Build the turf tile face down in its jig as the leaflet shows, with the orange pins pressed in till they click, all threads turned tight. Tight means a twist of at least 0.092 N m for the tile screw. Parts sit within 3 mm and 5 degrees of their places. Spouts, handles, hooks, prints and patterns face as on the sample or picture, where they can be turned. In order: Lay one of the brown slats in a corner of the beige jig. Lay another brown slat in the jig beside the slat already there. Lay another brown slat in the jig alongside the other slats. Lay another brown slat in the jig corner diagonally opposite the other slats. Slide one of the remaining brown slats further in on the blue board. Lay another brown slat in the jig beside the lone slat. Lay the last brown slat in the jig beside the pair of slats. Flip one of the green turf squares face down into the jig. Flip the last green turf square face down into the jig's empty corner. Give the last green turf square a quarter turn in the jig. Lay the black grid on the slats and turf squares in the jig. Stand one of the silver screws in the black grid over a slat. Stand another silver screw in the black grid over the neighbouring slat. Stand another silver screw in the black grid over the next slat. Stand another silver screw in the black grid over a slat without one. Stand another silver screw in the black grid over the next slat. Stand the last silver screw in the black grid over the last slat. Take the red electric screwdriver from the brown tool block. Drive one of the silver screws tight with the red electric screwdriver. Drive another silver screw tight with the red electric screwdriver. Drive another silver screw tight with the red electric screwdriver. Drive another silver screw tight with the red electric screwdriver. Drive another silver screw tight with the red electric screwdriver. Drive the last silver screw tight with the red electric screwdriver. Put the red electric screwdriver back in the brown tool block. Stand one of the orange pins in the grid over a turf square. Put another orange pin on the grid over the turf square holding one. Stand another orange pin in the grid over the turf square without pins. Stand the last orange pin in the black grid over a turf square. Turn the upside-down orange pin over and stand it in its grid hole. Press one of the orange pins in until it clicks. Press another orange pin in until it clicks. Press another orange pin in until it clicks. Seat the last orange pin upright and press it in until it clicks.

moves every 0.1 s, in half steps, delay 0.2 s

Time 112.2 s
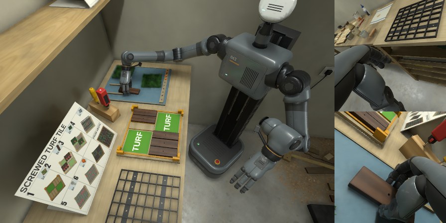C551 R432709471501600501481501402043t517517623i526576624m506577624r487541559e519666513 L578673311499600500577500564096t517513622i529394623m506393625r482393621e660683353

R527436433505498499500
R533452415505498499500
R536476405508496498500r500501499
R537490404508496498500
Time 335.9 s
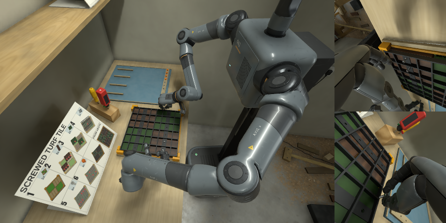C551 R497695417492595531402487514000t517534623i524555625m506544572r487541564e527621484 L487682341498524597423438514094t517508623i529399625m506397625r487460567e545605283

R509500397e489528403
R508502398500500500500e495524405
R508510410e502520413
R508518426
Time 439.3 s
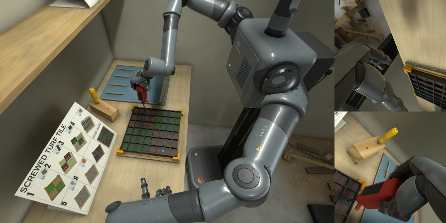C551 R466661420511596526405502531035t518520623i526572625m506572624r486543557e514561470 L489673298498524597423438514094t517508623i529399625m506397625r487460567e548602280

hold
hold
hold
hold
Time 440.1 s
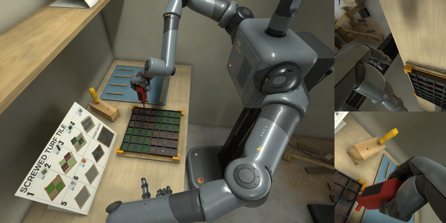C551 R465661420510596526405502531035t517520623i526572625m506572624r486543557e514562470 L490672298498524597423438514094t517508623i529399625m506397625r487460567e548602280

hold
Ri499478493
hold
Rt515550477i499479493
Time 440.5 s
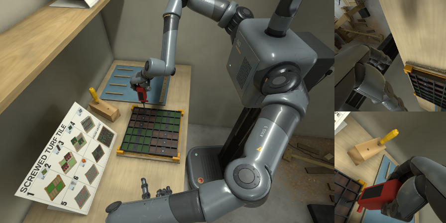C551 R465661419509596526404501530035t511520623i526570624m506573624r486543557e514562470 L490673298498524597423438514094t517508623i529399625m506397625r487460567e548602280

R504508505499506497500
R504510505
hold
hold
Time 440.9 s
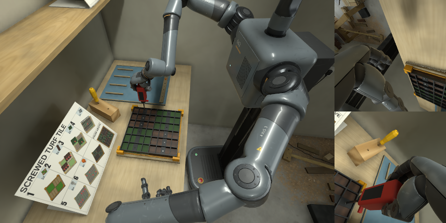C551 R465661419508596526404500529035t511520623i526569624m506573624r486543557e514562470 L490672298498524597423438514094t517508623i529399625m506397625r487460567e548602280

Rt516550477i499479493
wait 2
R505504503499496497500t517550477m500473489
R505500503499484497500
R505498503499476497500
R503498502499470497500e511490520
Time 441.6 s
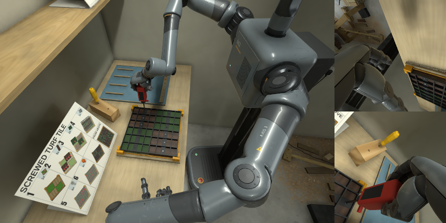C551 R465661420507596526403501525035t513519623i526570624m506572624r486543557e515562471 L490673298498524597423438514094t517508623i529399625m506397625r487460567e548602280

R502498501501468498500
R500498500500468500500
R500496500499472502500i499476492m500477489
R500494500499478502500
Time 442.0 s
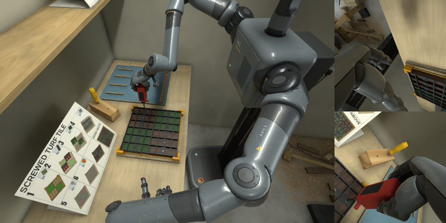C551 R466661420503596527400503501035t522520624i526572625m506570624r486543557e517560476 L490672298498524597423438514094t517508623i529399625m506397625r487460567e548602280

R498492499499482502500
R498486499501486503500t502549477i499475492m500478490
R500474500501492503500
R500464500499496502500e514474504
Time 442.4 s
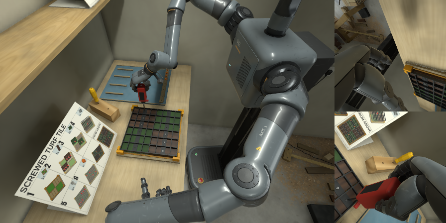C551 R466660420499596527401503484034t525520624i526572625m506569624r486543557e519559480 L489673298498524597423438514094t517508623i529399625m506397625r487460567e548602280

R488450497499490502500t500549477i499475492e518470508
R473444498500482500500e521474512
R459458499500472500500e515486511
R450480499500466500500e506496506
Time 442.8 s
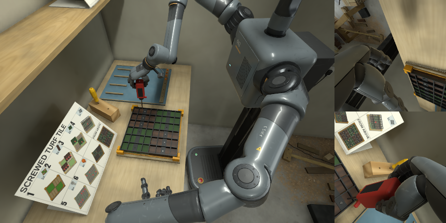C551 R464652420496596527403502477034t523520624i526572625m506570624r486543557e522555482 L490673298498524597423438514094t517508623i529399625m506397625r487460567e548602280

R445490499500464500500
R445492499498464499500t502549477i499475492
R445490499498464499500
R447490500500464500500
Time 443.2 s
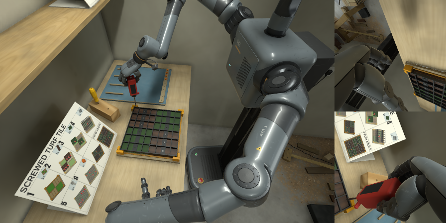C551 R452648419490596525411503454035t521520624i526572625m506570624r486543557e524553484 L489673298498524597423438514094t517508623i529399625m506397625r487460567e548602280

R447488500501464503500e490508490
R447488500499464502500t503549478i499475492m500475489e485514487
R444490500500464500500e482510478
R438490499501466503500e479520476
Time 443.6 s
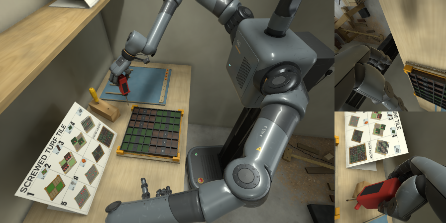C551 R440646419484596521427503431035t519520623i526572625m506571624r486543557e522554482 L490673298498524597423438514094t517508623i529399625m506397625r487460567e548602280

R426488496501468503500e470552480
R414492497500472500500e460578473
R407500497500480500500e456584452
R410510496e458580429
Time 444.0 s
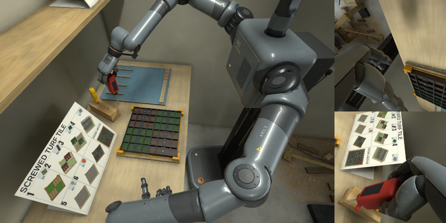C551 R425644418479596516446503416035t517520623i526572625m506572625r486543557e517561477 L490673298498524597423438514094t517508623i529399625m506397625r487460567e548602280

R441520498e475556444
R477526500e487530470
R496514502501500503500
hold
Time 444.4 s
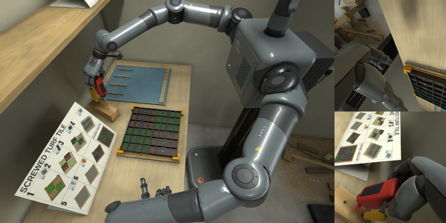C551 R409649417479597515451503413035t517520623i526572625m506572625r486543557e510577465 L489673298498524597423438514094t517508623i529399625m506397625r487460567e548602280

hold
hold
R501506498
R502516497501502503500
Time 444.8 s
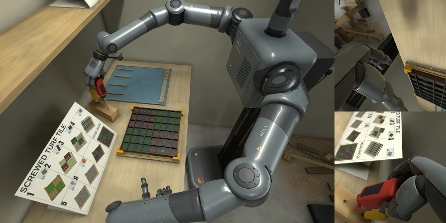C551 R409650418478596515451502413035t517520623i526572625m506572625r486543557e509579464 L490672298498524597423438514094t517508623i529399625m506397625r487460567e548602280

R504530498
R502542501
R502554501
R501558503
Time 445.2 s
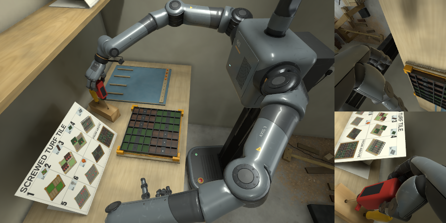C551 R409655417477596515451502413035t517520623i526572625m506572625r486543557e509580464 L489673298498524597423438514094t517508623i529399625m506397625r487460567e548602280

R500546500
R502530501
R502518501
R502510501
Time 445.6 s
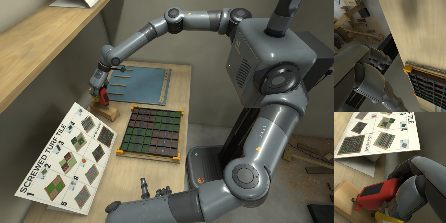C551 R409666417477596515451502413035t517520623i526572625m506572625r486543557e509588462 L489673298498524597423438514094t517508623i529399625m506397625r487460567e548602280

R502504501
hold
hold
hold
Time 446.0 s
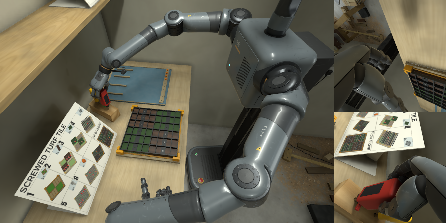C551 R409669417477596515451502413035t517520623i526572625m506572625r486543557e509590461 L490673298498524597423438514094t517508623i529399625m506397625r487460567e548602280

hold
hold
R503494502t504549477i499476492m500474488
hold
R502496501
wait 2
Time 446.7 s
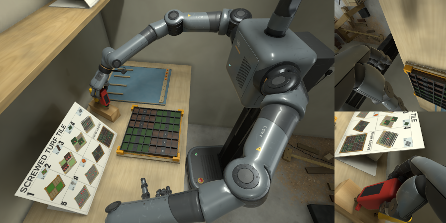C551 R409669417477596515451502413035t516520623i526572625m506572625r486543557e509590462 L489673298498524597423438514094t517508623i529399625m506397625r487460567e548602280

R502498501t502527493i500488497m499486495
Rt501500500i500499500m500499500
Rt500499500i500501500m500501500
R502498501t500499500i500502500m500501500
Rt500500499i500502500m500502500
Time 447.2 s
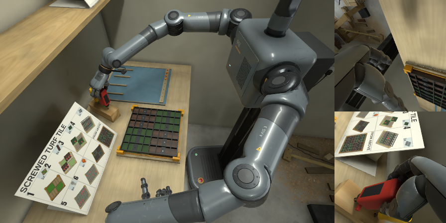C551 R409669417477596515451502413037t515519624i526572625m506573625r486543557e509590461 L489673298498524597423438514094t517508623i529399625m506397625r487460567e548602280

Rt500499499i500503500m500502500
Rt500493500i501508500m500508500r500499504
Rt501488500i501513500m500513500r500498506
Rt501491501i501510500m500510500r500497507
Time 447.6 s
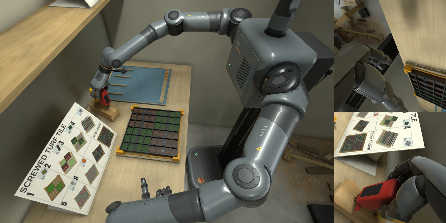C551 R410669418477596515451502413042t516517623i526575625m506575625r486543557e509590461 L490673298498524597423438514094t517508623i529399625m506397625r487460567e548602280

Rt501496500i500504500m500504500r500499505
Rr500500504
Rt500501500
Rt500501500i500499500r500500502
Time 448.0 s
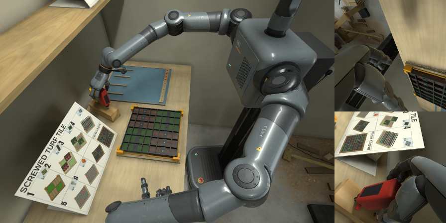C551 R410669418477596515451502413063t517507624i527586625m506586625r487540564e509590461 L490673298498524597423438514094t517508623i529399625m506397625r487460567e548602280

hold
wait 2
R502492501
R500478500e501478503
R500460500
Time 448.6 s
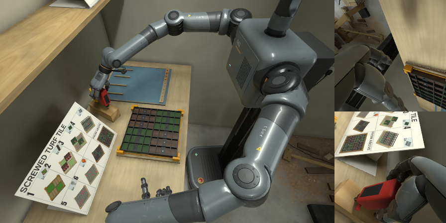C551 R410669417477596515451502413061t517508623i527585625m506586625r487540566e509590461 L490673298498524597423438514094t517508623i529399625m506397625r487460567e548602280

R502442497
R502442497
R501452498
R501470498
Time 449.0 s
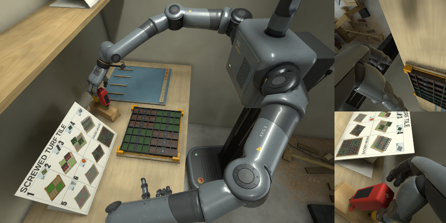C551 R409659417477596515451502413061t517508623i527585625m506586625r487540566e509584463 L490673298498524597423438514094t517508623i529399625m506397625r487460567e548602280

hold
R500498500
hold
hold
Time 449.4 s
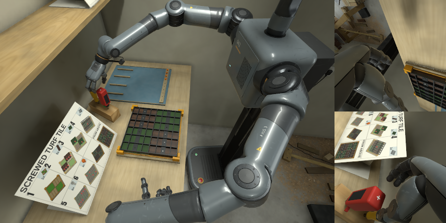C551 R410654417477596515451502413061t517508623i527585625m506586625r487540566e509580465 L490673298498524597423438514094t517508623i529399625m506397625r487460567e548602280

hold
hold
R500502500
hold
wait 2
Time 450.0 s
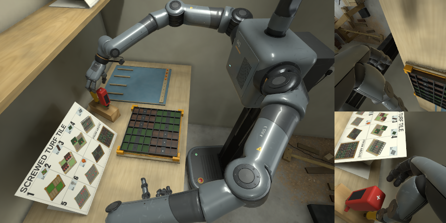C551 R410654417477596515451502413061t517508623i527585625m506586625r487540566e509580464 L490673298498524597423438514094t517508623i529399625m506397625r487460567e548602280

hold
Re499518509
Re503534518
R501502503e503542518 Le500502500
Re505544515
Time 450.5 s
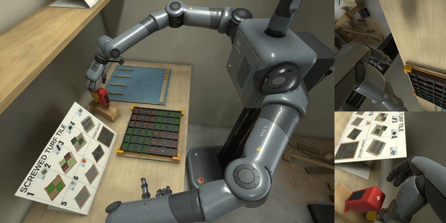C551 R410654417477596515451502413061t517508623i527585625m506586625r487540566e509582465 L490673298498524597423438514094t517508623i529399625m506397625r487460567e548602280

Re506542510 Le499492502
R499500502e505544503
Re505544499
Re508544498
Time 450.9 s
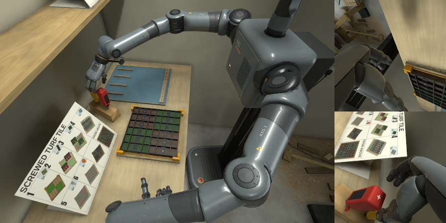C551 R410654417477596515451502413061t517508623i527585625m506586625r487540566e510591468 L489672298498524597423438514094t517508623i529399625m506397625r487460567e548601280

R501500503
hold
Re501508498
hold
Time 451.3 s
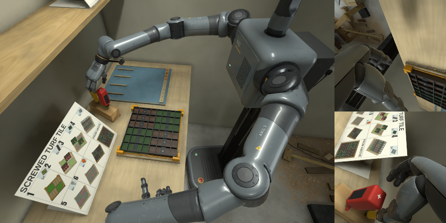C551 R410655417477596515451502413061t517508623i527585625m506586625r487540566e511599468 L490673298498524597423438514094t517508623i529399625m506397625r487460567e547601280

hold
R513500510500504500500t500502500i500499500m500498500
R527500525498510499500t500508500i499493500m500493500
R548500549496518500500t500512500i499489500m500488500
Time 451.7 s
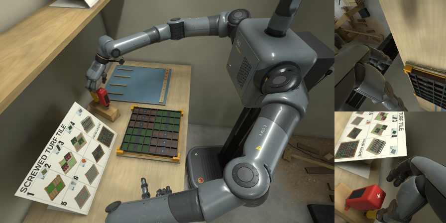C551 R410655417477596515450502413061t517508623i527585625m506586625r487540566e511600468 L490673298498524597423438514094t517508623i529399625m506397625r487460567e547601280

R567500564493524500500t500512500i499489500m500487500
R578504573492528498500t500510500i499488500m500488500
R582508575492528498500t500508500i499494500m500494500
R578518573492528498500t500502500i499495500m500496500e575496587
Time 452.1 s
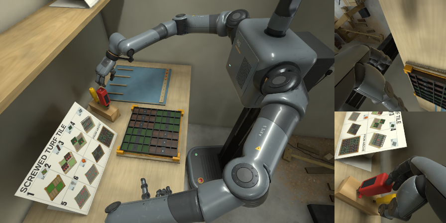C551 R421655428479597515438499421037t517520624i526574625m506573625r487540566e519602485 L490673298498524597423438514094t517508623i529399625m506397625r487460567e547601280

R575528571492528498500t500503500e574492575
R576538569493528496500t500502499i500496499m500497499e574494564
R574544568492526498500t501512497i499493498m500493497r500500498e577502554
R571548569492526498500t500502499i500499499m500499499r500500501e575500546
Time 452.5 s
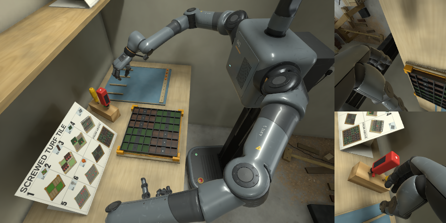C551 R439659444484598513423495437027t517525624i525568625m506568625r487540566e535601504 L490673298498524597423438514094t517508623i529399625m506397625r487460567e547601280

R571550569492526498500t500499501i500502501m500502501r500500501
R569548568492526498500r500500501
R570550566495526497500m500502501
R570548566495526497500
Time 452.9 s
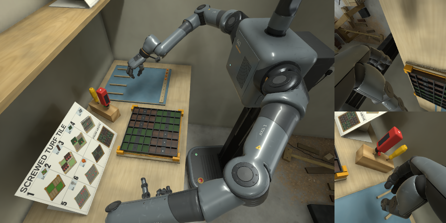C551 R455669458487599510412493453022t517528623i525566624m506566624r487540567e552601514 L490672298498524597423438514094t517508623i529399625m506397625r487460567e547601280

R572548567492526498500
R571550569492526498500
R572550567494526499500
R572550567494526499500
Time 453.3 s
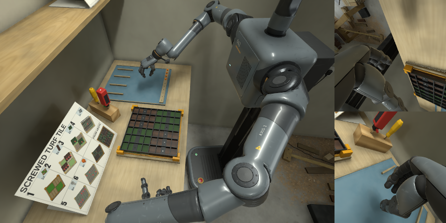C551 R471679473491599507404493472024t517526624i525567625m506567625r487540567e567598520 L490673298498524597423438514094t517508623i529399625m506397625r487460567e547601280

R572550567494526499500
R571550569494526499500
R572552567492526498500
R569554565493526496500
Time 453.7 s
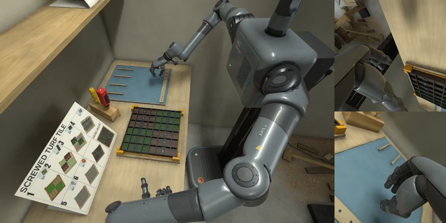C551 R486690487492600504401493492024t517527624i525567625m506567625r487540567e581597522 L490673298498524597423438514094t517508623i529399625m506397625r487460567e547601280

R562554557495522497500e555526493
R539548536498514499500e537532491
R516540516500506500500e517534491
R502522504500502500500
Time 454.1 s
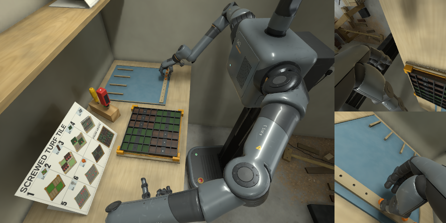C551 R499699499494600500400494508024t517527624i525567625m506567625r487540567e594601521 L490672298498524597423438514094t517508623i529399625m506397625r487460567e547601280

hold
R501500498
hold
R500500500
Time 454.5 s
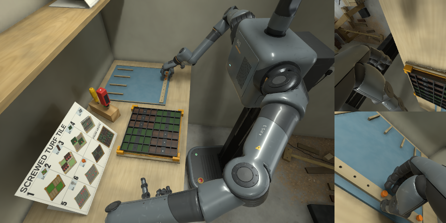C551 R501705501494600500401494511024t517526624i525567625m506567625r487540567e597605520 L489673298498524597423438514094t517508623i529399625m506397625r487460567e547601280

R493506500
R486512501
R486516501
R490518501
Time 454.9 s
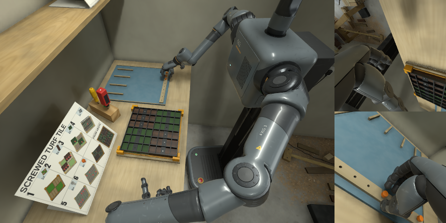C551 R500706501494600500401494511024t517526624i525567625m506567625r487540567e596606520 L490672298498524597423438514094t517508623i529399625m506397625r487460567e547601280

R498516499
R500512500
hold
R500502500
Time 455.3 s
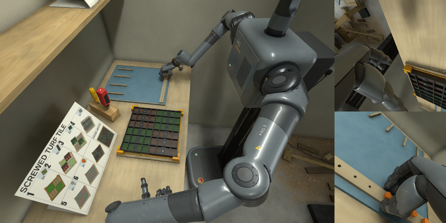C551 R499709501494600500401494511024t517526624i525567625m506567625r487540567e595610519 L490673298498524597423438514094t517508623i529399625m506397625r487460567e547601280

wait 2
Rt500504500i500496500m500497500
Rt500506500i499494500m500494500
Rt500506500i499493500
Rt500505500i499493500m500494500
